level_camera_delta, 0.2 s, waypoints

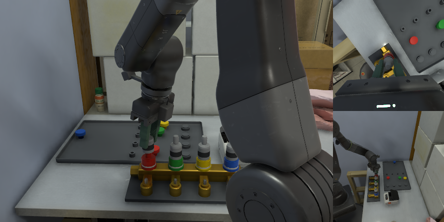R -49 355 652, -16 98 10, 53 0 85, 28. Base. Camera 1228, 0 39 92, 100 1 0

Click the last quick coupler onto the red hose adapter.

R500515501500500500473 B500500500
